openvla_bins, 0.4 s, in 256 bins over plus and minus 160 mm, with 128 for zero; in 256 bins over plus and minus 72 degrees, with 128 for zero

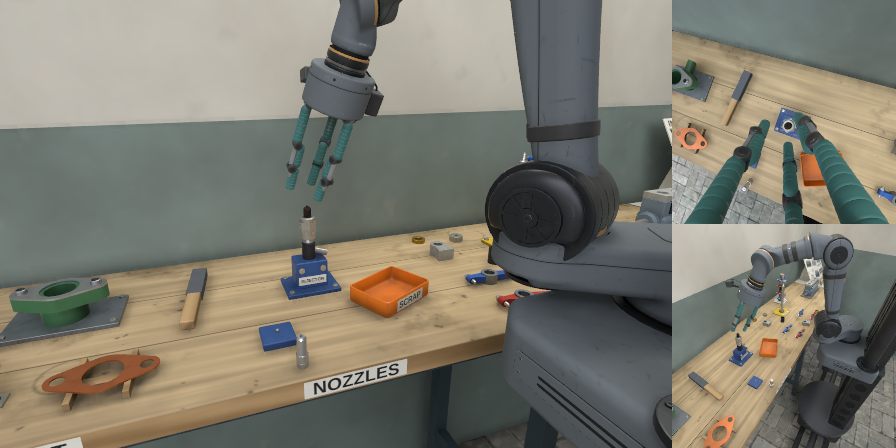R -48 -70 689, -31 80 51, 22 -46 86, 45. Base. Camera 354, -2 -95 -32

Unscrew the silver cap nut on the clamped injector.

125 137 135 113 136 108 89 128 128 128
